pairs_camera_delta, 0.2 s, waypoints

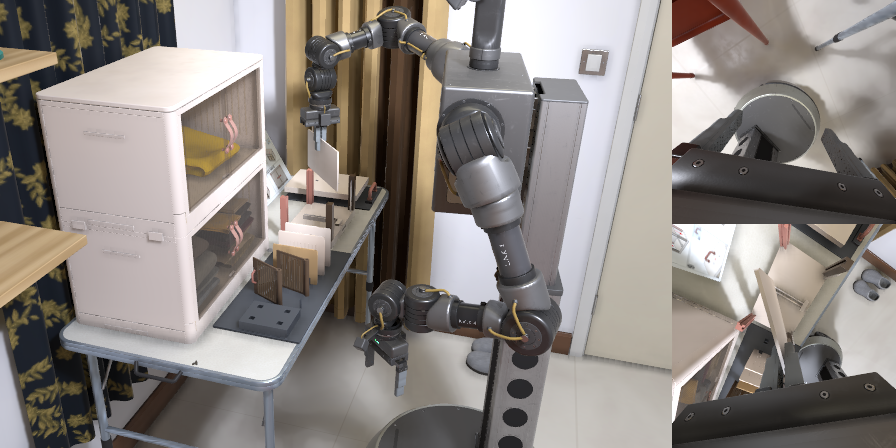R -49 -237 2070, -2 90 44, 91 -16 38, 4. L 112 354 1586, -2 89 45, -52 -39 76, 110. Base. Camera 1006, 2 -90 -44

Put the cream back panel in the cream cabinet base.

R: position x=-15 y=-19 z=+29 rotation rx=-0.2 ry=+13.0 rz=+6.4 grip=-4 | L: position x=+0 y=+0 z=+0 | base forward=+0 left=+0 turn_left=+0.0
